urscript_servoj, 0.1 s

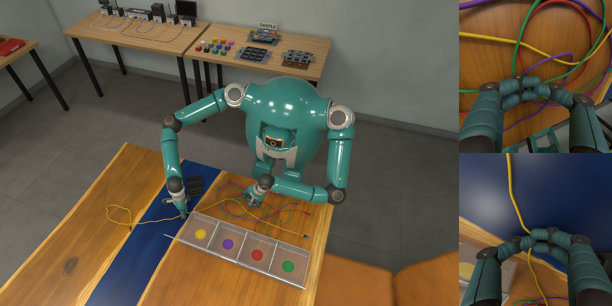R joints 60 65 -64 86 -101 72 1, 485 -345 760, 0 1 -100, -84 -54 0, 0, tips 0 -7 130, 12 2 131, -12 3 131. L joints 53 23 -61 108 53 -82 162, 316 -66 766, -5 -34 -94, -16 -93 34, 0, tips 0 6 128, 12 -1 129, -12 -2 130. Torso joints 469. Base. Camera 1056 181 2017, -60 -28 -75, -37 93 -4
servoj([1.0472, 1.1315, -1.1171, 1.4986, -1.7707, 1.2526, 0.0220]) # right
rq_move(255) # right
set_thumb([0.000, -0.007, 0.130]) # right
set_index([0.012, 0.002, 0.131]) # right
set_middle([-0.012, 0.003, 0.131]) # right
servoj([0.9314, 0.4040, -1.0673, 1.8803, 0.9305, -1.4370, 2.8240]) # left
rq_move(255) # left
set_thumb([0.000, 0.006, 0.128]) # left
set_index([0.012, -0.001, 0.129]) # left
set_middle([-0.012, -0.002, 0.130]) # left
set_torso([0.469])
set_base([0.000, 0.000, 0.0000])

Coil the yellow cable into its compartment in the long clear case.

servoj([1.0525, 1.1396, -1.1135, 1.5076, -1.7647, 1.2617, 0.0236]) # right
set_thumb([0.000, 0.002, 0.124]) # right
set_index([0.012, -0.005, 0.127]) # right
set_middle([-0.012, -0.005, 0.127]) # right
servoj([0.9287, 0.4012, -1.0696, 1.8745, 0.9292, -1.4296, 2.8203]) # left
set_thumb([0.000, 0.004, 0.127]) # left
set_index([0.012, 0.000, 0.129]) # left
set_middle([-0.012, -0.001, 0.129]) # left
set_base([0.000, 0.000, -0.0001])
